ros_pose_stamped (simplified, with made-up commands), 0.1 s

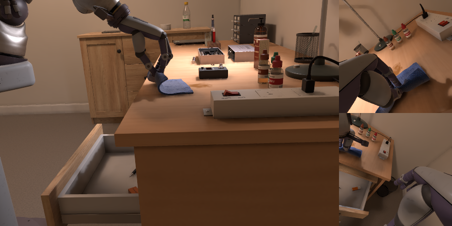R 477 137 960, 0 0 -100, 80 60 0, 106, tips 16 -12 136, 28 115 137, 5 116 138, -18 116 134. L 466 489 799, 5 10 -99, -42 -90 -11, 0, tips 18 -48 135, 24 -64 139, 5 -61 138, -12 -56 134. Camera 1140 126 942, -81 48 -32, 52 85 -5
right_pose: {position: {x: 0.4771, y: 0.1372, z: 0.9598}, orientation: {x: -0.445, y: -0.896, z: 0.000, w: 0.000}}
right_gripper: {position: 0.1056}
right_thumb: {thumb_x: 0.0164, thumb_y: -0.0121, thumb_z: 0.1357}
right_index: {index_x: 0.0284, index_y: 0.1147, index_z: 0.1373}
right_middle: {middle_x: 0.0055, middle_y: 0.1158, middle_z: 0.1379}
right_ring: {ring_x: -0.0176, ring_y: 0.1158, ring_z: 0.1339}
left_pose: {position: {x: 0.4663, y: 0.4888, z: 0.7990}, orientation: {x: -0.975, y: 0.214, z: -0.015, w: 0.053}}
left_gripper: {position: 0.0000}
left_thumb: {thumb_x: 0.0176, thumb_y: -0.0481, thumb_z: 0.1346}
left_index: {index_x: 0.0235, index_y: -0.0638, index_z: 0.1388}
left_middle: {middle_x: 0.0055, middle_y: -0.0610, middle_z: 0.1380}
left_ring: {ring_x: -0.0122, ring_y: -0.0560, ring_z: 0.1340}

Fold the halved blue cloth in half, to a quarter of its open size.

left_pose: {position: {x: 0.4672, y: 0.4889, z: 0.7990}, orientation: {x: -0.975, y: 0.215, z: -0.014, w: 0.047}}
left_gripper: {position: 0.0002}
left_thumb: {thumb_x: 0.0206, thumb_y: -0.0743, thumb_z: 0.1215}
left_index: {index_x: 0.0215, index_y: -0.0409, index_z: 0.1297}
left_middle: {middle_x: 0.0055, middle_y: -0.0503, middle_z: 0.1328}
left_ring: {ring_x: -0.0122, ring_y: -0.0550, ring_z: 0.1340}
